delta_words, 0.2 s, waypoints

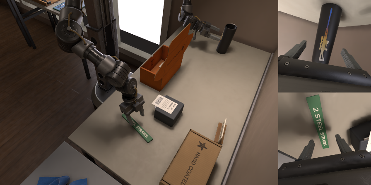R -2 815 528, 22 96 -19, 72 -3 69, 64. L 547 754 1169, 93 28 -24, 24 0 97, 106. Base. Camera 884, 1 76 65, 100 -1 0

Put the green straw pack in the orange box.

R up 1 near 10 tipaway 1 cw 3 tipleft 3 L right 0 tipaway 0
